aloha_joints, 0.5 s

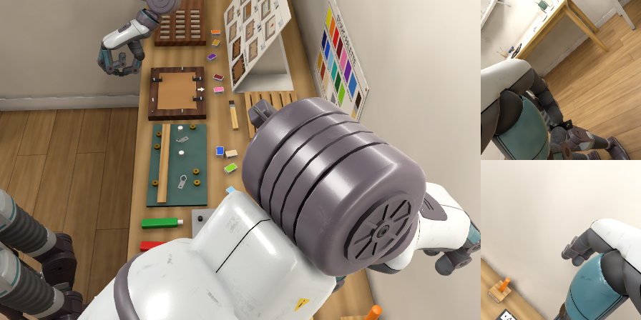R joints 26 75 20 111 77 -95 16, 518 -571 541, 0 0 -100, 100 0 0, 119, tips 21 -14 152, 30 130 154, 6 130 155. L joints 68 69 -90 108 -71 97 30, 356 365 91, -16 -26 -95, 99 -6 -15, 0, tips 24 -44 132, 28 -72 135, 8 -55 81. Torso joints 564. Base. Camera 285 -734 988, 25 60 -76, 94 -34 4
[1.190, 1.202, -1.570, 1.881, -1.245, 1.688, 0.516, 0.00, 0.024, -0.044, 0.132, 0.028, -0.072, 0.135, 0.008, -0.055, 0.081, 0.447, 1.303, 0.349, 1.944, 1.335, -1.663, 0.271, 1.00, 0.021, -0.014, 0.152, 0.030, 0.130, 0.154, 0.006, 0.130, 0.155, 0.564, 0.000, 0.000, 0.000]

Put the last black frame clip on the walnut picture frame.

[1.144, 1.210, -1.538, 1.824, -1.141, 1.461, 0.963, 0.00, 0.024, -0.046, 0.132, 0.028, -0.069, 0.134, 0.008, -0.055, 0.081, 0.447, 1.303, 0.349, 1.944, 1.335, -1.663, 0.271, 1.00, 0.021, -0.014, 0.152, 0.030, 0.130, 0.154, 0.006, 0.130, 0.155, 0.564, 0.000, 0.000, 0.000]
